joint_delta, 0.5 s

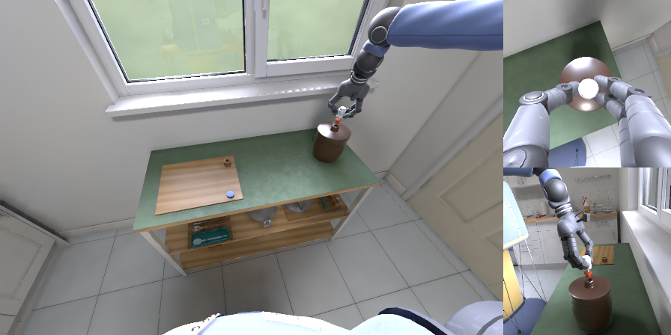R joints 120 50 -123 95 -68 0 -122, 892 -454 267, 33 -9 -94, -26 -97 0, 20, tips 0 -23 176, 15 21 178, -15 20 178. Torso joints 634. Camera 137 -11 711, 69 -3 -72, -4 -100 0

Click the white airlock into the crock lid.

R485491498491499502504485t500527488i500478491m500479491
